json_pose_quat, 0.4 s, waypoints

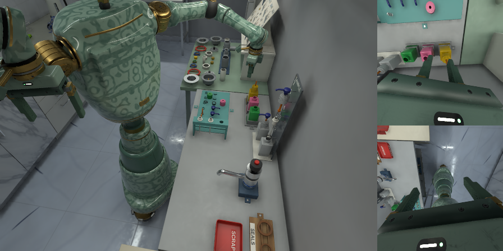R 278 -361 522, 0 0 -100, -72 -69 0, 110. L 392 556 222, 1 1 -100, -22 98 1, 36. Base. Camera 782 -453 880, -44 53 -72, 78 63 -1
{"right": {"position": [0.278, -0.361, 0.522], "rotation": [0.002, -0.919, 0.393, 0.000], "gripper": 0.110}, "left": {"position": [0.392, 0.556, 0.222], "rotation": [0.005, -0.111, 0.994, 0.004], "gripper": 0.036}, "base": [0.000, 0.000, 0.000]}

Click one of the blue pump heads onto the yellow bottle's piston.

{"right": {"position": [0.279, -0.361, 0.522]}, "left": {"position": [0.312, 0.447, 0.132], "rotation": [0.003, -0.212, 0.977, 0.004]}}
